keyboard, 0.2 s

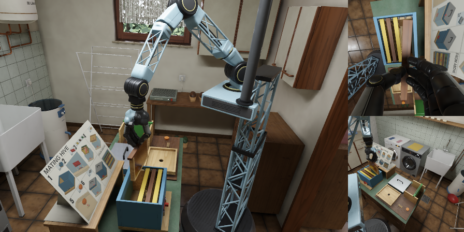R -145 605 922, 1 100 -1, -98 1 21, 0, tips 0 -11 175, 30 11 178, 0 11 178, -30 11 178. Camera 1012, 2 45 89, 100 -6 0

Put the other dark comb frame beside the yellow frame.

> a1 f2 s38 q4
